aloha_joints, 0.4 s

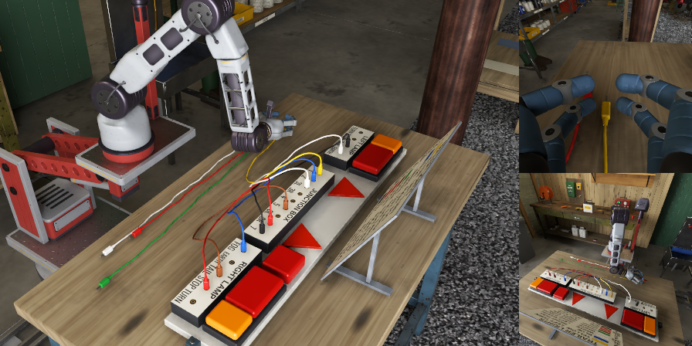R joints -13 41 130 93 74 -80, 668 335 898, -13 95 -27, 99 14 0, 19, tips 18 -18 131, 18 18 131, -18 19 146, -18 -19 147. Torso joints 353. Base. Camera 1449 -960 1807, -45 67 -60, 83 56 1
[-0.234, 0.708, 2.261, 1.619, 1.287, -1.391, 0.15, 0.018, -0.018, 0.131, 0.018, 0.018, 0.131, -0.018, 0.019, 0.146, -0.018, -0.019, 0.147, 0.353, 0.000, 0.000, 0.000]

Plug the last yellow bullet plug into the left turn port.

[-0.234, 0.758, 2.251, 1.629, 1.293, -1.433, 0.15, 0.018, -0.018, 0.131, 0.018, 0.018, 0.131, -0.018, 0.020, 0.146, -0.018, -0.020, 0.146, 0.353, 0.000, 0.000, 0.000]
